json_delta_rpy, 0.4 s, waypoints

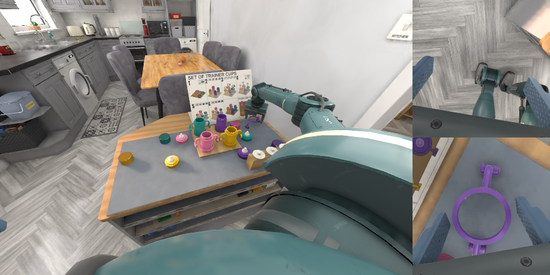R 463 -707 52, 11 -29 -95, -93 -37 0, 81. L 419 279 199, -1 1 -100, 11 -99 -1, 110. Base. Head -38 41. Camera 95 -52 512, 59 -47 -66, -62 -78 0

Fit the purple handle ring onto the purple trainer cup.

{"right": {"position": {"x": 0.0, "y": 0.0, "z": 0.2}, "grip": 0.45}, "left": {"position": {"x": 0.0, "y": -0.3, "z": 0.1}}, "base": {"forward": -0.1, "left": 0.2, "turn_left": 0.0}, "head": {"pan": 0.1, "tilt": 0.0}}
